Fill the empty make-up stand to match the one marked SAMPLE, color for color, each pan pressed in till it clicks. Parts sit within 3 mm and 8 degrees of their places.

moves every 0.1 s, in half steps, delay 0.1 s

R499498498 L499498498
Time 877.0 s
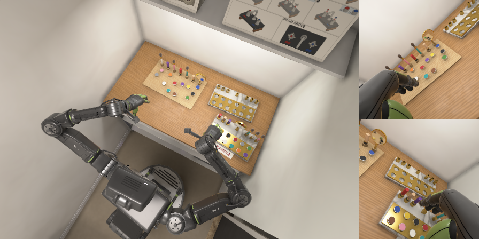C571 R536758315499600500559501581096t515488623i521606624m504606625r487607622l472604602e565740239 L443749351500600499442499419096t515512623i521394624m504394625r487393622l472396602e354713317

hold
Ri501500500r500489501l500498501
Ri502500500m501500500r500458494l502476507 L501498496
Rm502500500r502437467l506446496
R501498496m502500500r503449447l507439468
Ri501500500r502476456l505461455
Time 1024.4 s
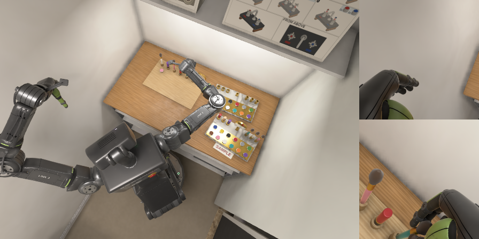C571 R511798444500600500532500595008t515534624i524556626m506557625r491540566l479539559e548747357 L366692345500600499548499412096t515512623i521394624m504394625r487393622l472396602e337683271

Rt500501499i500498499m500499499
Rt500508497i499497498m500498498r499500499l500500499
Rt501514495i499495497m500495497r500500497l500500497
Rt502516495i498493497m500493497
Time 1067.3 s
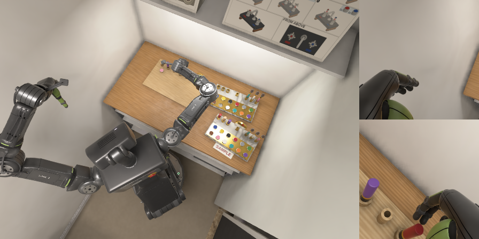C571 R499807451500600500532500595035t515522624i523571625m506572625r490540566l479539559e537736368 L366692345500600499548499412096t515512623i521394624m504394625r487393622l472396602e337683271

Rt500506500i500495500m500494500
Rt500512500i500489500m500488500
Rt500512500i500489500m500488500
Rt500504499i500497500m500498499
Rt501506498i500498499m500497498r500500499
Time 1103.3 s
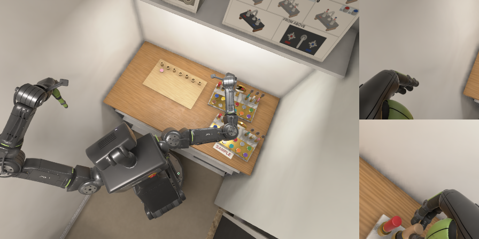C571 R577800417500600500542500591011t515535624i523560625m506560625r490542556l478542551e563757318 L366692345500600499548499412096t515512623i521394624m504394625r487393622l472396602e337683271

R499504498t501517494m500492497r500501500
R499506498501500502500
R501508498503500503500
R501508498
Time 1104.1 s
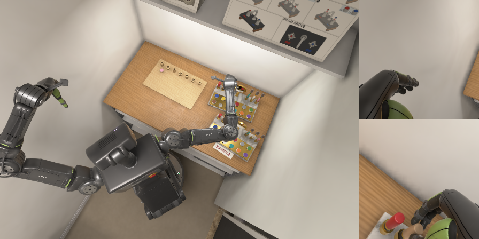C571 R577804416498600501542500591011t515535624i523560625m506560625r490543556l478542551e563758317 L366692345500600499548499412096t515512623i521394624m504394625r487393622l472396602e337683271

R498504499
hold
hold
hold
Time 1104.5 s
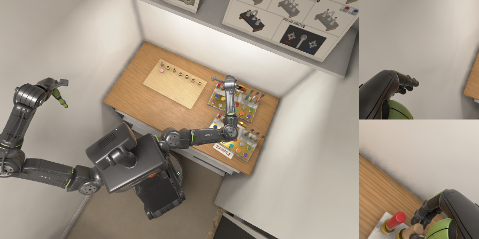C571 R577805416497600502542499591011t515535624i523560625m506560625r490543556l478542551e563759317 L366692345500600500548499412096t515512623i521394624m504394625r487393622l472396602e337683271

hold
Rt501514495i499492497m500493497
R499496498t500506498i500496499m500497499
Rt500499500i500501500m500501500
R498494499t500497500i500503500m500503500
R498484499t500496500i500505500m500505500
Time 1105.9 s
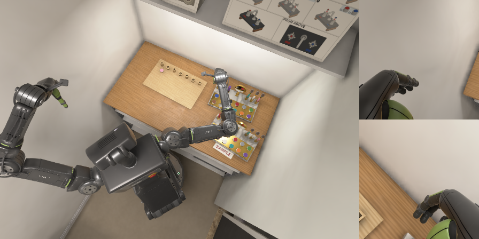C571 R556795424498600501524499597041t515519624i524575625m507575625r490542563l478540557e562755325 L366692345500600499548499412096t515512623i521394624m504394625r487393622l472396602e337683271

R400510530500470500500l501500501
R400514530502470499500r500499501
R402516530502472499500
R403516532500472500500l500500501
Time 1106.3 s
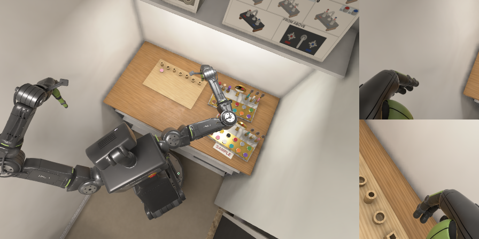C571 R535798431498600501502499600041t515519624i524575625m507575625r490541565l479539559e560749335 L366692345500600499548499412096t515512623i521394624m504394625r487393622l472396602e337683271

R401516532500470500500
R400516530502470499500
R402518530502470499500
R402518530500472500500
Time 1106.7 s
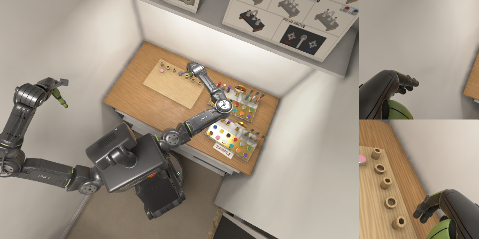C571 R514802439499600500480500598041t515519624i524575625m507575625r490540566l479539560e554741348 L366692345500600499548499412096t515512623i521394624m504394625r487393622l472396602e337683271

R402516528500472500500
R400516528502470499500
R400516530502470499500
R402518530500470500500
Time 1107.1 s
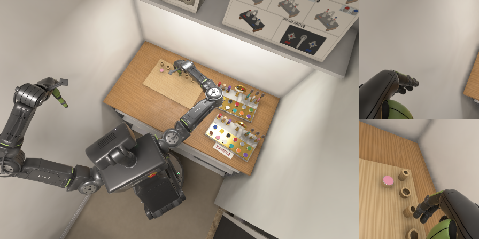C571 R493807446499600500459500591041t515519624i524575625m507575625r490540566l479539560e542736363 L366692345500600499548499412096t515512623i521394624m504394625r487393622l472396602e337683271

R404518527500472500500
R408518526502476499500
R415516524502482501500
R439514518502490501500
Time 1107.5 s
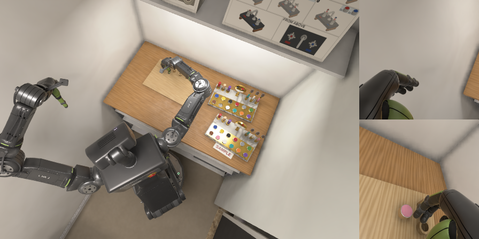C571 R472812453500600499441501581041t515519624i524575625m507575625r490540566l479539560e526737375 L366692345500600499548499412096t515512623i521394624m504394625r487393622l472396602e337683271

R463510510
R486504502
hold
hold
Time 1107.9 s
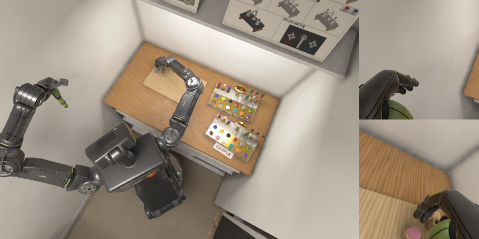C571 R463814457500600500437500578041t515519624i524575625m507575625r490540566l479539560e519740379 L366692345500600499548499412096t515512623i521394624m504394625r487393622l472396602e337682271

R499496498
R499498498
R502506501
R507516504499500498500
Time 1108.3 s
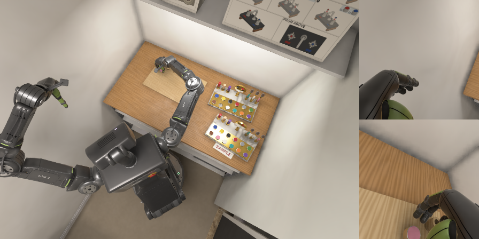C571 R463815457499600500437500578041t515519624i524575625m507575625r490540566l479539560e519740379 L366692345500600499548499412096t515512623i521394624m504394625r487393622l472396602e337682271

R504518501
R501516498
hold
hold
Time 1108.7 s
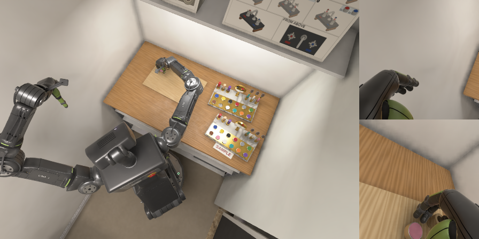C571 R464819457500600500437500578041t515519624i524575625m507575625r490540566l479539560e517742380 L366692345500600499548499412096t515512623i521394624m504394625r487393622l472396602e337683271

R499496498
hold
hold
Rt500505500i500494500m500494500
Rt500511500i500488500m500488500
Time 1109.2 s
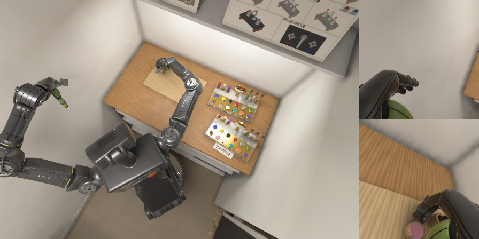C571 R464819458500600500437500578040t515519624i524575625m507574625r490540566l479539560e517742380 L366692345500600499548499412096t515512623i521394624m504394625r487393622l472396602e337683271

Rt500511500
Ri500495500m500494500
Rt500500499m500498499
Rt500505499i499498499m499496498r500500499l500500499
Rt501509497i499496498m499494497r500500497l501500497
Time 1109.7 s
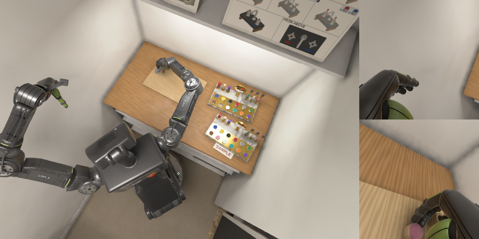C571 R464819458500600500437500578025t515526625i524565626m507566626r490540566l479539560e517742380 L366692345500600499548499412096t515512623i521394624m504394625r487393622l472396602e337683271

Rt501511498
R499494496t501512497i500495499m500494498r500500497
R501482496r500500497l501500498
R506468492l500500498
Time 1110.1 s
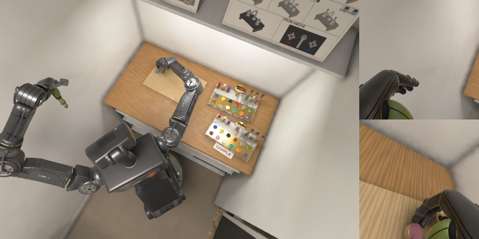C571 R464819457500600500437500578024t516526624i524564625m506565625r490540563l479539557e517742380 L366692345500600499548499412096t515512623i521394624m504394625r487393622l472396602e337683271

R529456476500504500500t500511498r500500497l500500498
R558450460500506500500r500500497l500500498
R579460446500508500500e582476451
R587476438500510500500t500511497r500501498l500501498e584486443
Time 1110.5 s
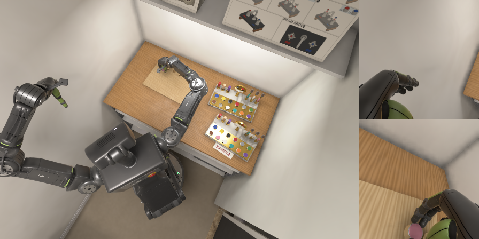C571 R470811453500600500439500579023t515526624i524564625m506565625r490540560l479540554e526738375 L366693345500600499548499412096t515512623i521394624m504394625r487393622l472396602e337682271

R591488437500512500500e582498435
R591494437498512501500
R589496437498510501500r500501498l500501498
R589496437500510500500
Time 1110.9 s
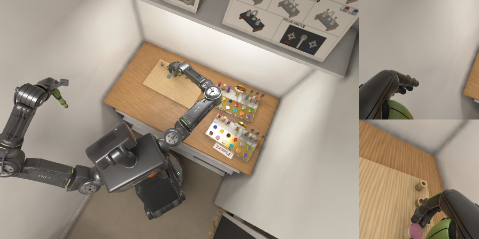C571 R490808440500600500446500584023t515527624i524564625m506565625r490541558l479541552e545737361 L366692345500600499548499412096t515512623i521394624m504394625r487393622l472396602e337683271

R591494437499510498500
R591494437498512499500r499502499
R591496437498512501500
R591496437500510500500
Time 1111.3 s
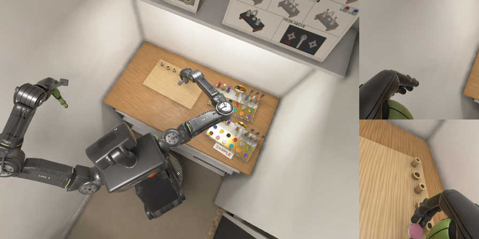C571 R509807427500600500453500588023t515527624i524564625m506565625r490542556l478541551e558744341 L366692345500600499548499412096t515512623i521394624m504394625r487393622l472396602e337683271

R591496437500510500500e527536406
R591496437499510498500e519534408
R589496437498510501500e512528412
R589494437498510501500e507520416
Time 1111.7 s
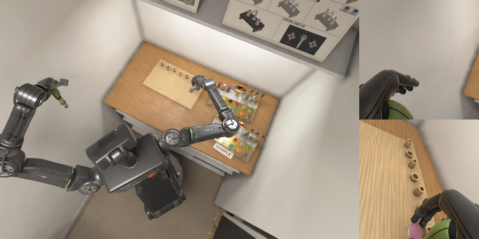C571 R529807413500600501460500592023t515527624i524564625m506565625r490543556l478541551e564751320 L366692345500600499548499412096t515512623i521394624m504394625r487393622l472396602e337683271

R589494437500512500500e501518419
R589496437499512498500e499512424
R591498439499510498500e495512433
R589502439498510501500e492512440
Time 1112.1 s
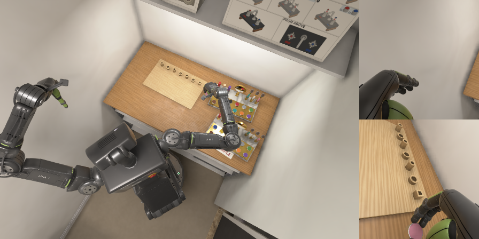C571 R548806399500600500468500595023t515527624i524564625m506565625r490543556l478541551e564755302 L366692345500600499548499412096t515512623i521394624m504394625r487393622l472396602e337683271

R582512443498508501500e491512449
R574524450500506500500e489516459
R547528467
R521528484
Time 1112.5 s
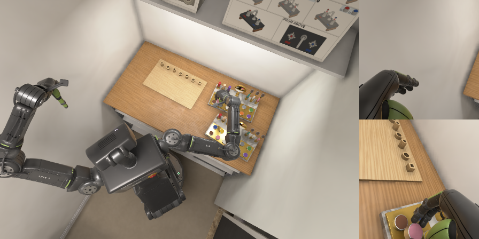C571 R567809387500600500474500597023t515527624i524564625m506565625r490543556l478541551e562758291 L366692344500600500548500412096t515512623i521394624m504394625r487393622l472396602e337683271

R505516497
hold
hold
hold
